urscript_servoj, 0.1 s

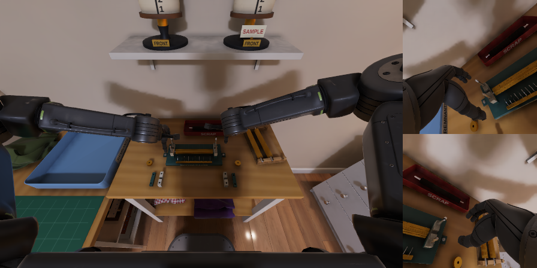R joints 111 29 -126 117 57 -71 115, 507 -111 139, 0 -1 -100, 95 -31 0, 41, tips 13 12 105, 20 66 105, 5 67 105, -8 34 55, -18 33 50. L joints 107 45 -122 127 48 -68 100, 479 148 140, -1 0 -100, -100 -9 1, 74, tips 13 4 104, 20 -83 105, 5 -82 105, -8 -34 56, -18 -33 50. Torso joints 719. Base. Head 0 49. Camera 132 0 587, 66 0 -75, 0 -100 0
servoj([1.9286, 0.5006, -2.1963, 2.0341, 0.9970, -1.2423, 2.0112]) # right
rq_move(125) # right
set_thumb([0.013, 0.012, 0.105]) # right
set_index([0.020, 0.066, 0.105]) # right
set_middle([0.005, 0.067, 0.105]) # right
set_ring([-0.008, 0.034, 0.055]) # right
set_little([-0.018, 0.033, 0.050]) # right
servoj([1.8717, 0.7800, -2.1376, 2.2128, 0.8367, -1.1888, 1.7490]) # left
rq_move(20) # left
set_thumb([0.013, 0.004, 0.104]) # left
set_index([0.020, -0.083, 0.105]) # left
set_middle([0.005, -0.082, 0.105]) # left
set_ring([-0.008, -0.034, 0.056]) # left
set_little([-0.018, -0.033, 0.050]) # left
set_torso([0.719])
set_base([0.000, 0.000, 0.0000])
set_head([0.0017, 0.8516])

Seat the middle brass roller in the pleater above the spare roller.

servoj([1.9330, 0.5397, -2.2273, 1.9954, 1.0403, -1.2919, 2.0922]) # right
rq_move(139) # right
set_thumb([0.013, 0.015, 0.104]) # right
set_index([0.020, 0.063, 0.105]) # right
set_middle([0.005, 0.064, 0.105]) # right
servoj([1.8802, 0.8320, -2.1555, 2.3065, 0.8012, -1.2229, 1.7783]) # left
rq_move(19) # left
set_index([0.020, -0.084, 0.105]) # left
set_little([-0.018, -0.033, 0.049]) # left
set_head([0.0041, 0.8510])
